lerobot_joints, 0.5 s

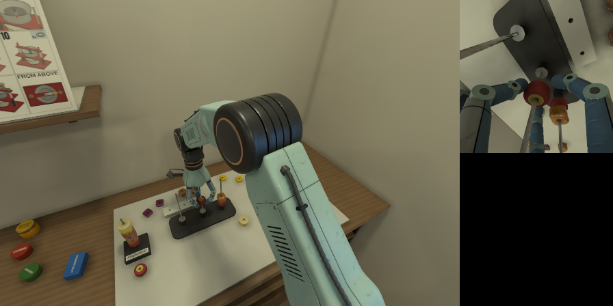R joints -7 35 87 1 64 66, 508 66 118, -18 1 -98, 49 -86 -10, 36, tips 0 -22 146, 28 16 147, -20 13 146. Torso joints 309. Base. Camera 47 172 695, 71 -35 -61, -44 -90 0
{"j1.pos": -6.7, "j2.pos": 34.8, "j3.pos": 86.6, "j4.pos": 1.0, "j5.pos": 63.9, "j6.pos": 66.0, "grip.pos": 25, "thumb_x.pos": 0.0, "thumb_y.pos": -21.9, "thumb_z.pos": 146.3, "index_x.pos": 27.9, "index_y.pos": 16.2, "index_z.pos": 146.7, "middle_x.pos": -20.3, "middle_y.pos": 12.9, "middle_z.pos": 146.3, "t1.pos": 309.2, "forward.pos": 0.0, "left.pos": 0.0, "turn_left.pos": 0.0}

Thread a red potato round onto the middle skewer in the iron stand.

{"j1.pos": -5.8, "j2.pos": 52.8, "j3.pos": 60.6, "j4.pos": 2.7, "j5.pos": 93.2, "j6.pos": 65.2, "grip.pos": 15, "thumb_x.pos": 0.0, "thumb_y.pos": -15.7, "thumb_z.pos": 143.8, "index_x.pos": 27.3, "index_y.pos": 15.8, "index_z.pos": 146.6, "middle_x.pos": -14.3, "middle_y.pos": 8.3, "middle_z.pos": 143.9, "t1.pos": 309.1, "forward.pos": -0.2, "left.pos": 0.0, "turn_left.pos": 0.0}
